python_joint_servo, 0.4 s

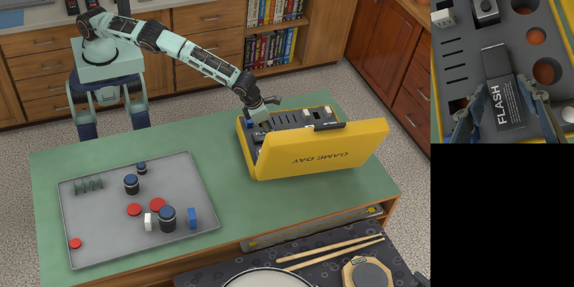R joints -27 68 30 46 -12 52 -42, 585 532 980, 6 41 -91, 99 -13 1, 56. Torso joints 431. Base. Camera 1698 -93 2294, -63 23 -74, 32 95 2
arm.servo_j([-0.466, 1.182, 0.520, 0.799, -0.212, 0.907, -0.734])
arm.gripper.move(0.056)
torso.move(0.431)
base.move(0.000, 0.000, 0.000)

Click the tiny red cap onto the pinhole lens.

arm.servo_j([-0.466, 1.169, 0.521, 0.796, -0.210, 0.922, -0.731])
arm.gripper.move(0.060)
